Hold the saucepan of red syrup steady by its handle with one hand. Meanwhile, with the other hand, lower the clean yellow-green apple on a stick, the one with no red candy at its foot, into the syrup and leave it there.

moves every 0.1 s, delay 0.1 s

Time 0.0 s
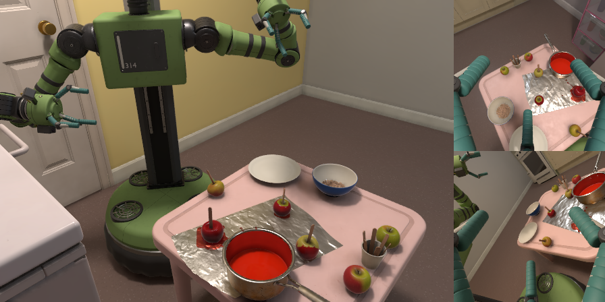C530 R405588458599507492491516402102e326613522 L540547482526550417418467454102e552574561

hold
R502500499 L502504498
R506501498500500501495 L505510494500500500496
R513502496500501503500 L510522488500501499500
R521503494500502505495 L515535480500501499496
R529505492500503508500 L520546475500501498500
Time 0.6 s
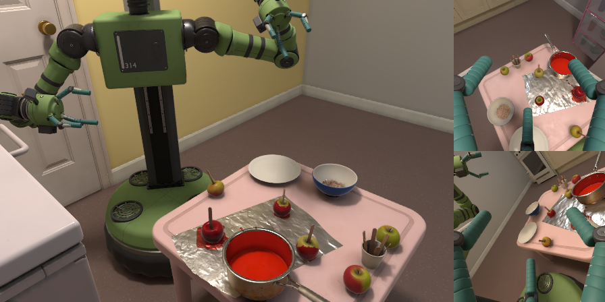C530 R407588457599509491490516402095e327613520 L542551480526550417417467454096e551579563

R536506490500503509494 L523553471501501498497
R541507490499504511500 L524555467501502497500
R544507492499504511494 L523555464500502497496
R545507495499504512500 L521554461500502497500
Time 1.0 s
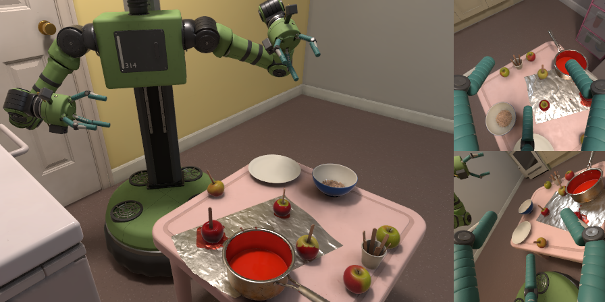C530 R417590455598517489486515402086e328612514 L548564472526550417416469455093e547586566

R545507499500504512495 L520553458500502497495
R545507503500504512500e525503468 L518551455500503496500
R545507507500505512495 L516548451501503496496
R543507512500505511500 L512543448501503496500
